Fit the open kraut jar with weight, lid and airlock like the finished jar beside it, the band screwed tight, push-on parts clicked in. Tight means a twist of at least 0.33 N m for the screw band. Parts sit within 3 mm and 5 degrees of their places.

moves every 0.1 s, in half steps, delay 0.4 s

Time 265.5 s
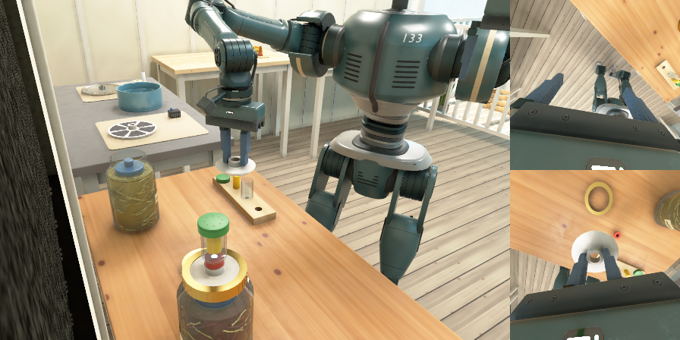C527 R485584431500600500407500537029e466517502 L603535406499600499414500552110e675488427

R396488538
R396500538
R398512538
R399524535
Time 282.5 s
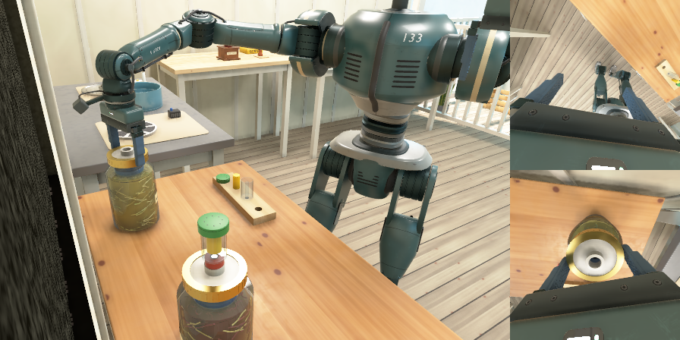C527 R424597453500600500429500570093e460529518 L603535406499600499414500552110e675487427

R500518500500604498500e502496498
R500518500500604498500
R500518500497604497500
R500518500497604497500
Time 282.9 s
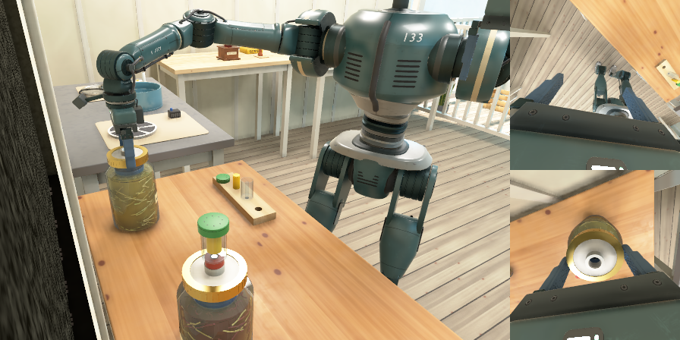C527 R424597454499600500475499597093e460529518 L603535406499600499414500552110e675487427

R500518498498604498500
R500518498498604498500
R500518498498600498500
R500518498498576498500e500498502
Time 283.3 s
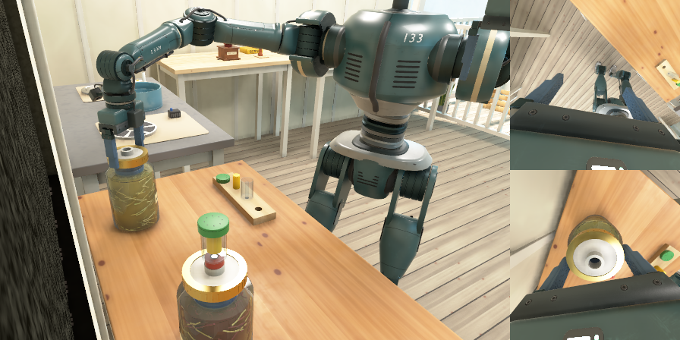C527 R424598454500600501547499588093e460528517 L603535406499600499414500552110e675488427

R500518498500552500500e502496500
R500518498500538500500e502496498
R500518498500532500500e500504502
R500518498500520500500e500504500
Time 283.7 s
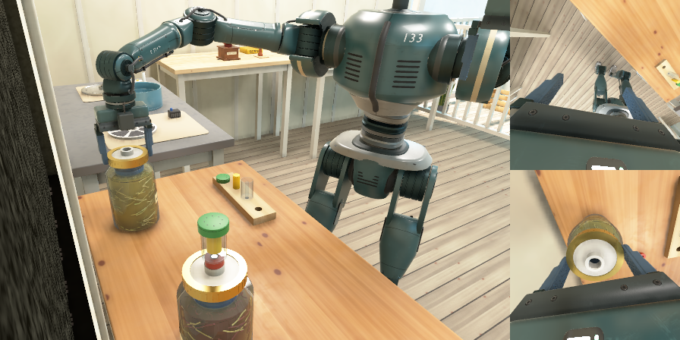C527 R424598454500600500591500540093e460527517 L603535406499600499414500552110e675488427

hold
hold
R498502498500500500500
hold
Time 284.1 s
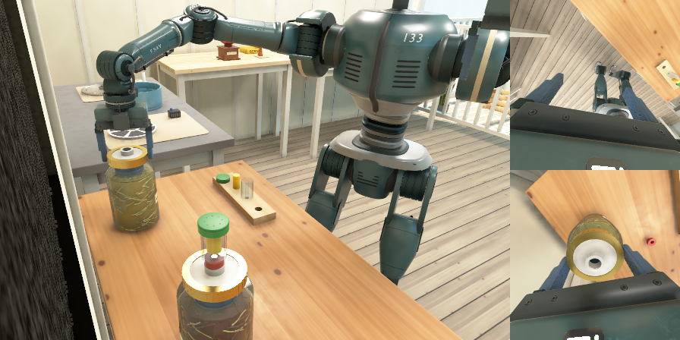C527 R424598454500600500598500521093e460527517 L603535406499600499414500552110e675488427

hold
hold
R500500500
hold
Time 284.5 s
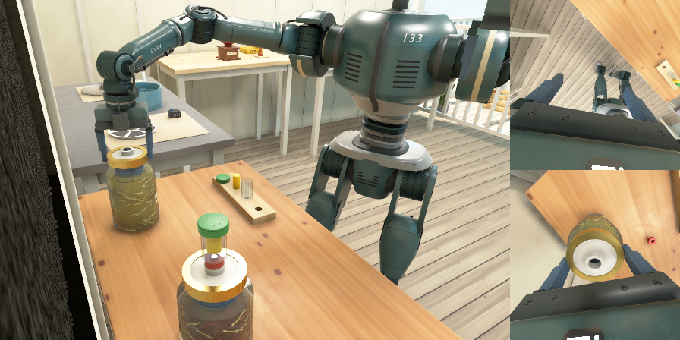C527 R424598454500600500598500521093e460526517 L603535406499600499414500552110e675488427

hold
hold
R500500500500500500517
hold
hold
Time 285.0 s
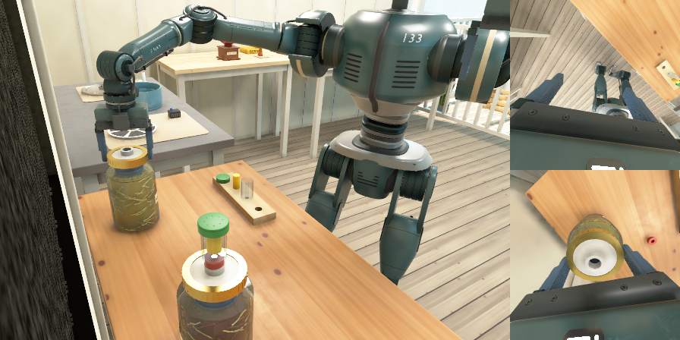C527 R424598454500600500598500521093e460526517 L603535406499600499414500552110e675488427

hold
hold
R500484500500504500500
R500458500500506500460
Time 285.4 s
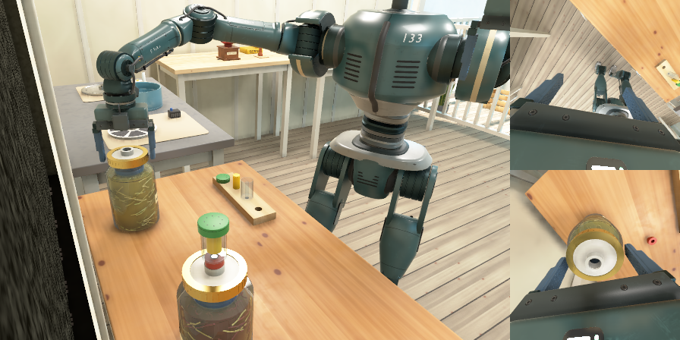C527 R424598454500600500598500521110e460526517 L603535406499600499414500552110e675488427

R512434499500498500460
R534422496500486500460
R559432490500476500460
R581452488500470500460
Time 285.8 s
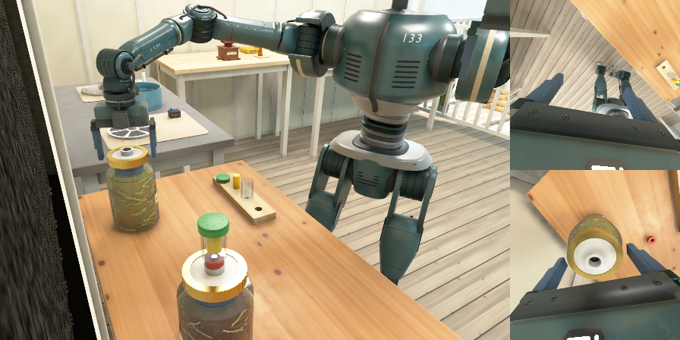C527 R424594453500600500598500519108e460525518 L603535406499600499414500552110e675488427

R590488488502466500500
R583522487502464500500
R573548487500464498500
R563560490500464498500
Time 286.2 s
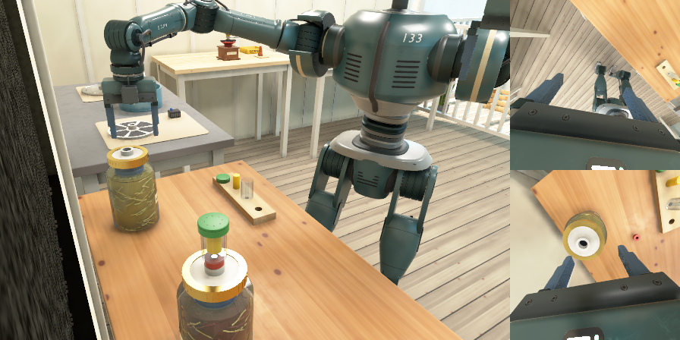C527 R438580451499600500593501537068e461519522 L603535406499600499414500552110e675488427

R555564491500464500500e499510486
R551566490500464500500
R547568491500464500500
R546572494500464498500
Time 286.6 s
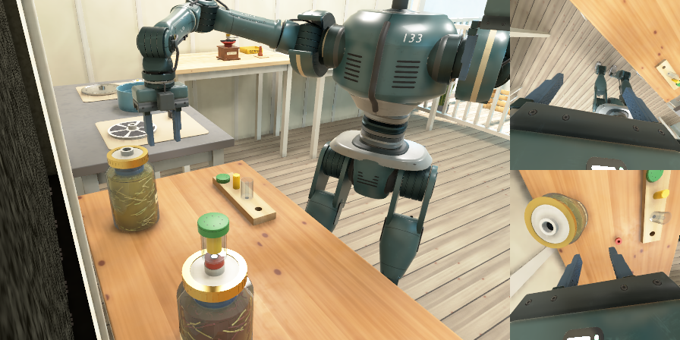C527 R451588449500600500582500557050e461521522 L603535406499600499414500552110e675488427

R546576494500464500500
R546580494500464500500
R545584492500466500500
R543592492500466500500
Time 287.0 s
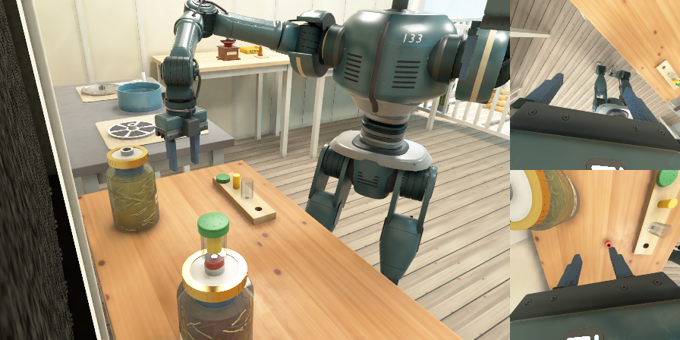C527 R462602447500600500564500577050e461524518 L603535406499600499414500552110e675488427

R536588494500472500500e502548473
R528578496498480500500
R516552496498488498500
hold
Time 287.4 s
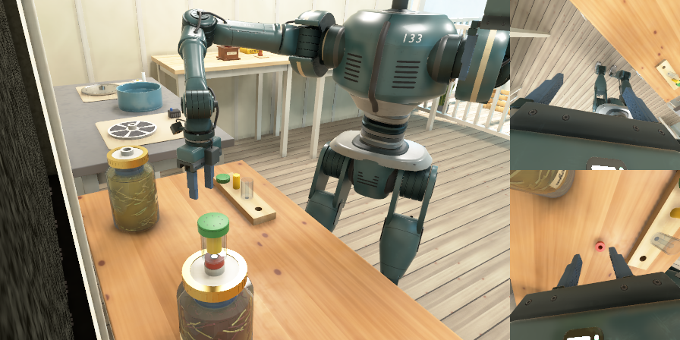C527 R472623446500600501540499592050e461531511 L603535406499600499414500552110e675488427

hold
R500498500
hold
R500510502
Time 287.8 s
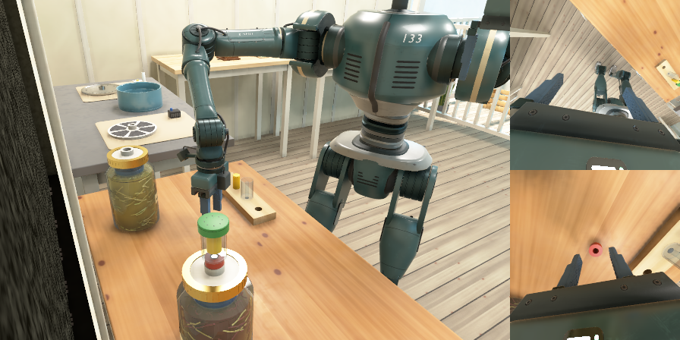C527 R475632445500600500533500594050e461538508 L603535406499600499414500552110e675488427

R502524502
R502532502
R500532500
R500524500
hold
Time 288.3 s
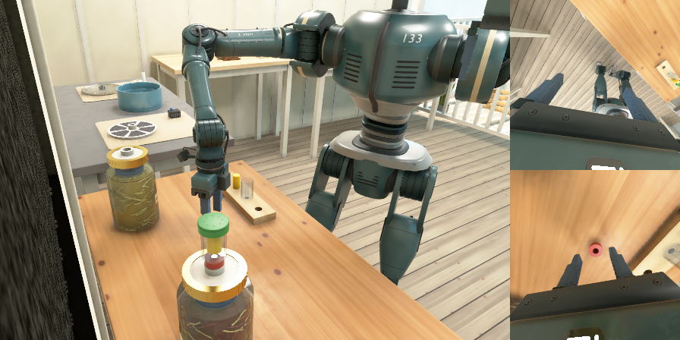C527 R475634446501600500533500594050e461539507 L603535406499600499414500552110e675488427

R500502500
R500500500500500500466
hold
hold
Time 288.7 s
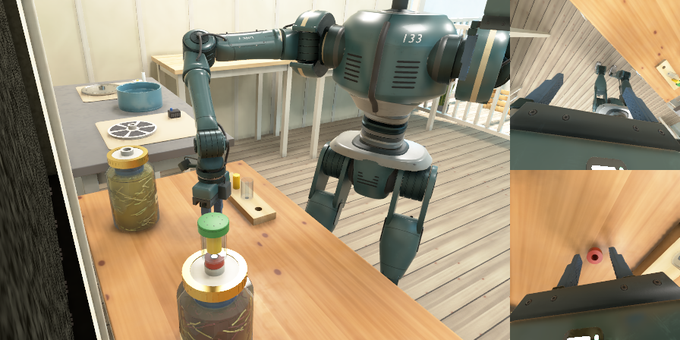C527 R475639445500600500533500594050e462542506 L603535406499600499414500552110e675488427

hold
hold
hold
hold
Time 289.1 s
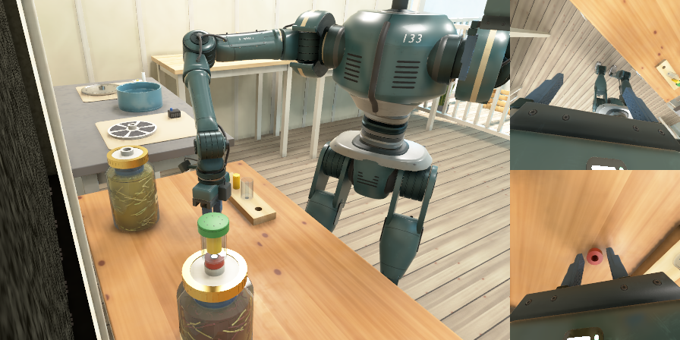C527 R475639445500600500533500594028e462542506 L603535406499600499414500552110e675488427

hold
R500490500
R500476500
R494452501
R488430503
R478410503e494456528
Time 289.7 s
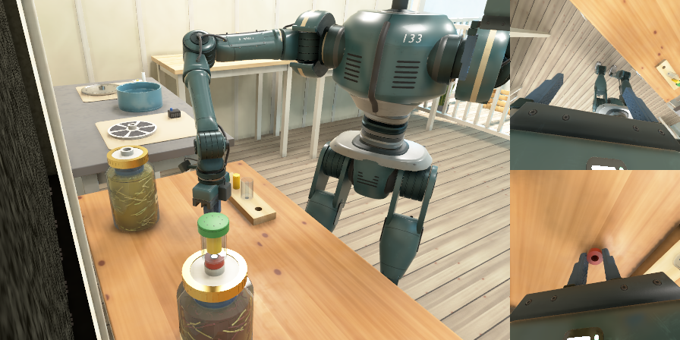C527 R475637445500600500533500594027e462541506 L603535406499600499414500552110e675488427

R470398505
R463394507
R459396507
R453398509502500502500
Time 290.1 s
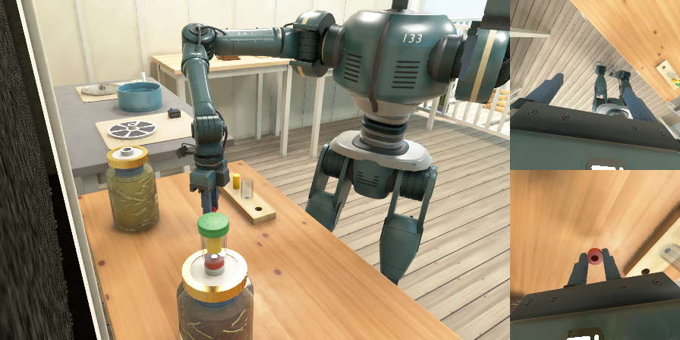C527 R472622446500600500533500594027e461535511 L603535406499600499414500552110e675488427

R446400508
R439408510
R430414510e504472518
R421428512
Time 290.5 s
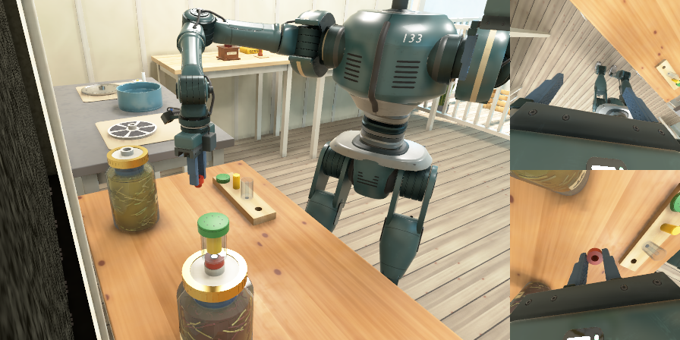C527 R464602447500600500533500594027e460527519 L603535406499600499414500552110e675488427

R409440513
R399466515
R396490513
R409516513
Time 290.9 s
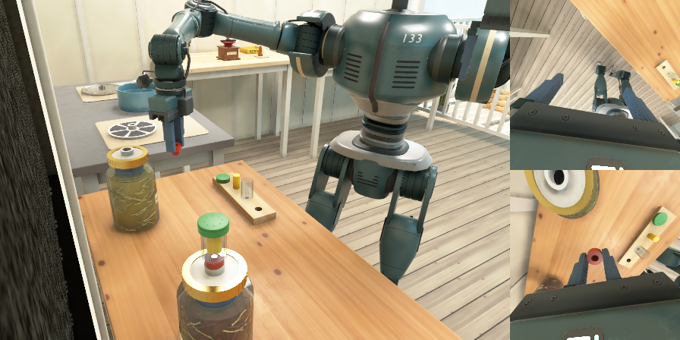C527 R450584450501600500533500594027e461522523 L603535406499600499414500552110e675488427

R428530510
R458524505
R484510502
hold
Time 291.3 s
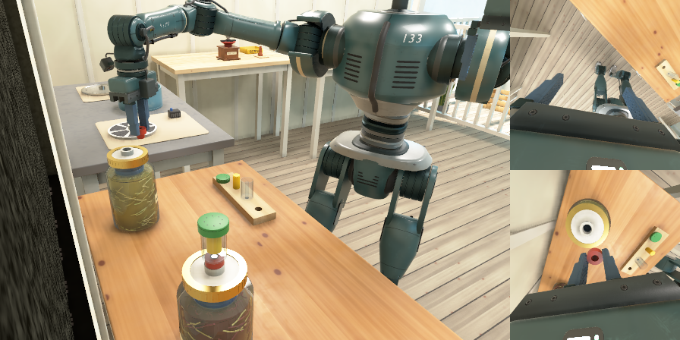C527 R430581453501600500533499594027e461523520 L603535406499600499414500552110e675488427

hold
R502516500
R500530498
R500534500
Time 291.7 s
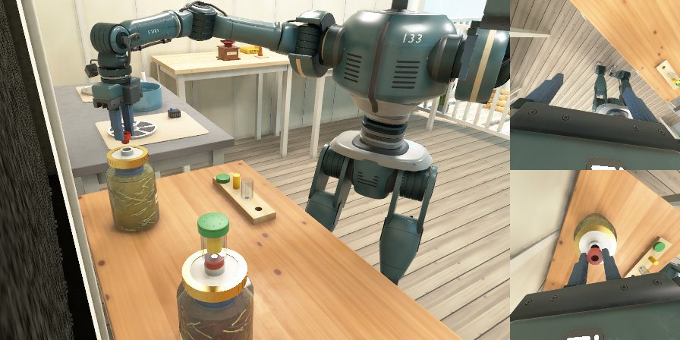C527 R424584454500600500533499594027e460525519 L603535406499600499414500552110e675488427

R500528500
R500526500
R500526500
R500532500
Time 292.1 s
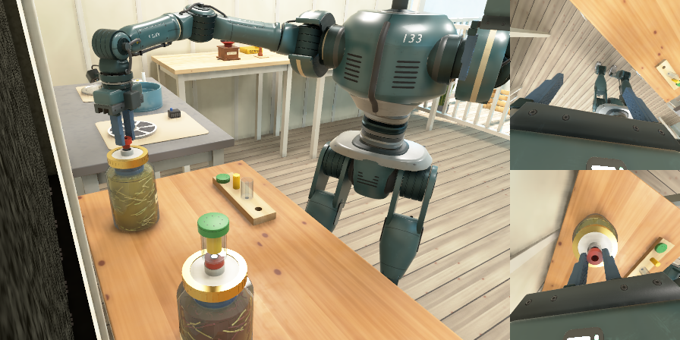C527 R424588454500600501533499594027e460526518 L603535406499600499414500552110e675488427

R500540500
R500542502
hold
hold
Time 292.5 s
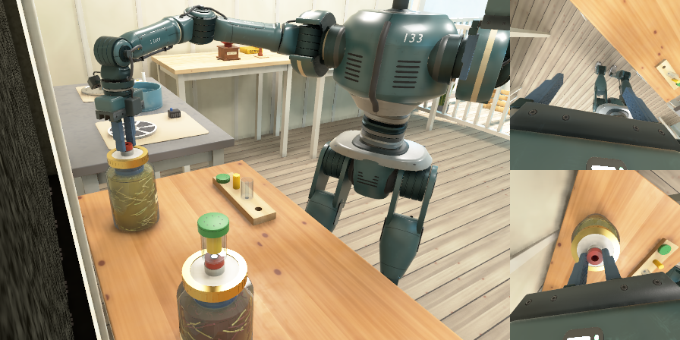C527 R424590453500600499533501594027e460527518 L604535406499600499414500552110e675488427

hold
R498544502
R498546502
hold
hold
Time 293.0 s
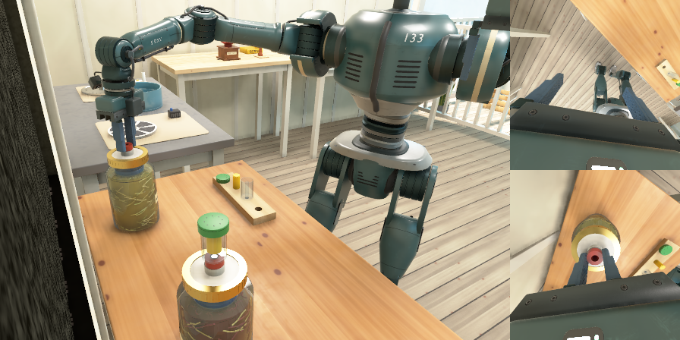C527 R424591453499600499533501594027e460528518 L604535407499600499414499552110e675488427

hold
R500532500
R500520500
R500508500
R500498500
R500494500
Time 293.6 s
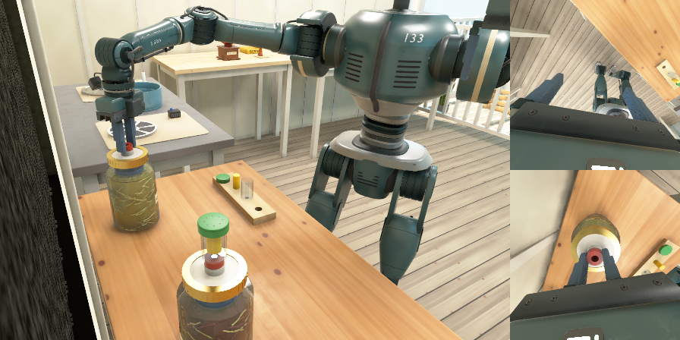C527 R424591453499600500533501594027e460528518 L604535407499600499414499552110e675488427

hold
hold
R500500500500500500500
hold
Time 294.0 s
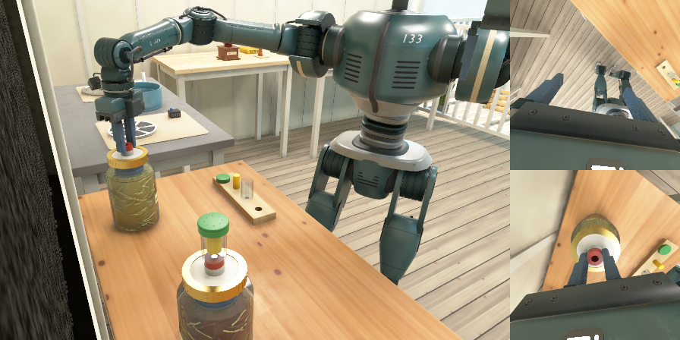C527 R424591453500600500533500594027e460528519 L603535406499600499414500552110e675488427

hold
hold
R500500500500500500514
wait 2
R500500502
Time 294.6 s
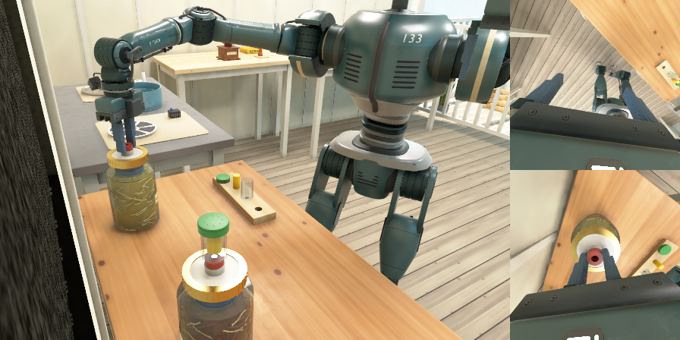C527 R424591453500600500533500594027e460528519 L603535406499600499414500552110e675488427

hold
R500482500
R500462502500500500517
R520450508
